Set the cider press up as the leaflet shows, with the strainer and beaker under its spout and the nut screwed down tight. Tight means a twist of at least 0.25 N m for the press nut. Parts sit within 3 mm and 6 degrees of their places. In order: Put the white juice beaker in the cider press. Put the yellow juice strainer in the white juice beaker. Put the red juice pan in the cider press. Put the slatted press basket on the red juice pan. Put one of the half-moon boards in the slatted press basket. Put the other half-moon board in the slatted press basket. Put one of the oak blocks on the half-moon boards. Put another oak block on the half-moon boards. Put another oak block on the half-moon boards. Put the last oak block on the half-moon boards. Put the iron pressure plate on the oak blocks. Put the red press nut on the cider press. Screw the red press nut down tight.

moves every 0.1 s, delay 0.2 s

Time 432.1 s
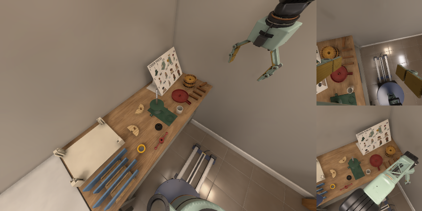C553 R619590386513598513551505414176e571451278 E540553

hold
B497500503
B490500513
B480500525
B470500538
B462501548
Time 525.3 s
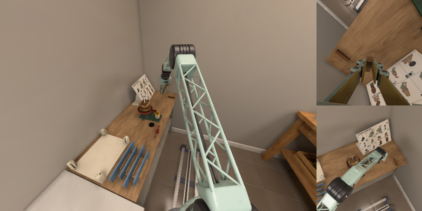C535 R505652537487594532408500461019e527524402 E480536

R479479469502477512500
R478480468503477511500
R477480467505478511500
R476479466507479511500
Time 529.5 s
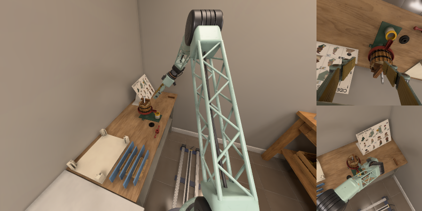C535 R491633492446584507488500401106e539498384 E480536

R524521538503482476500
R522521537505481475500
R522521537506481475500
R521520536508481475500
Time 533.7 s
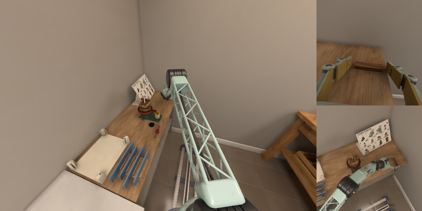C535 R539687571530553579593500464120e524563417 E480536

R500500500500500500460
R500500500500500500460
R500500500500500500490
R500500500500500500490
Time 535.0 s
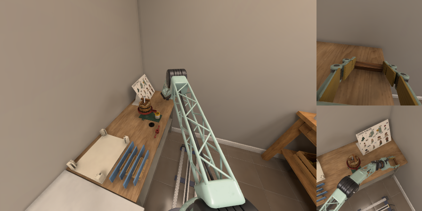C535 R539685570530553580593501464094e523561416 E480536

R489477459
R487478455
R484477455498501499500
R483476456
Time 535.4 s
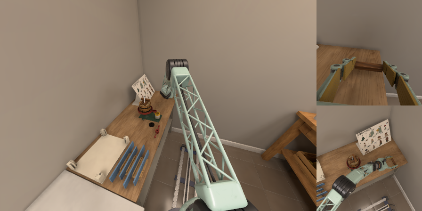C535 R535673556528552581594501466094e520539408 E480536

R481475457
R479474459
R477472460498501500500
R477471462
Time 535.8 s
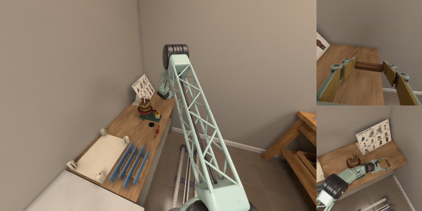C535 R526662537528552581594501466094e514521398 E480536

R476471463
R475471464498501499500
R473470465
R472470465498500500500
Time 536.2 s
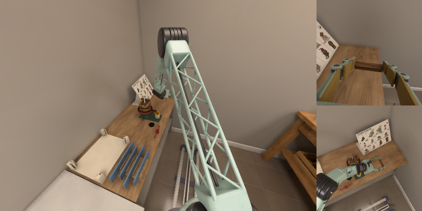C535 R516649520528553580594501467094e508505386 E480536

R472471466
R472471466
R471471466
R469472466
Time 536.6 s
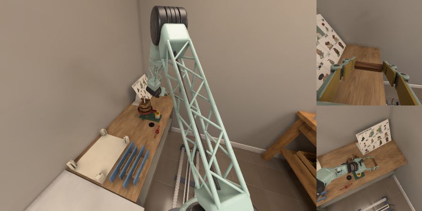C535 R505637507527553580595501468094e503495376 E480536

R467474466499500499500
R467476466
R465478466500500500500
R463482467
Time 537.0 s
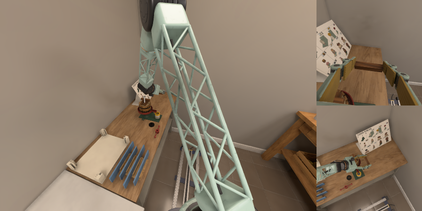C535 R492625492527553580595501468094e497483362 E480536

R460489467
R458496468
R457508472
R458519476499500499500
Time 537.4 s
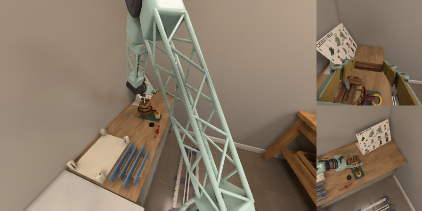C535 R474617475526553581595501469094e487476347 E480536

R466532486
R477538495
R489535503500499501500
R498525505
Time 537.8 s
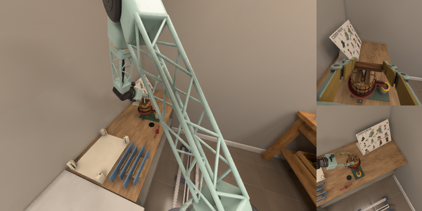C535 R459626466527553580595500468094e473484349 E480536

R501512504
hold
hold
hold
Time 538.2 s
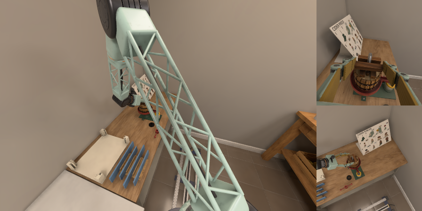C535 R457636468526553581595500469094e471489352 E480536

R500501500
hold
R500501500
hold
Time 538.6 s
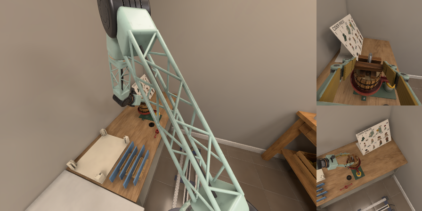C535 R457636468526554580595501469094e471488353 E480536

hold
hold
R501501503
R502502505
R502504505
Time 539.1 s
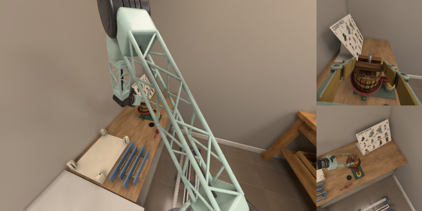C535 R457636468526553580595501469094e471489353 E480536

R501505503
R500507502
R500507501
R500504500
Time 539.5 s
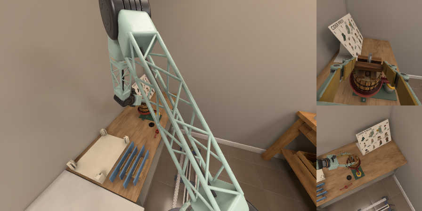C535 R458638470526554580595500469094e471491355 E480536

hold
hold
hold
R500501500500500500513
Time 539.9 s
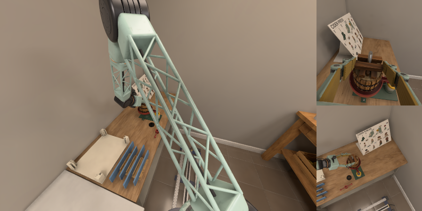C535 R458639470526553581595500469094e470491355 E480536

hold
hold
hold
R499496495
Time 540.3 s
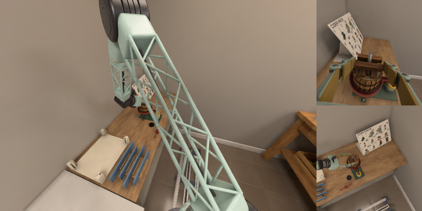C535 R458639470526553580595500469108e470491356 E480536

R496491487
R495490477500500500474
R497495467499499500500
R505508465499498500500
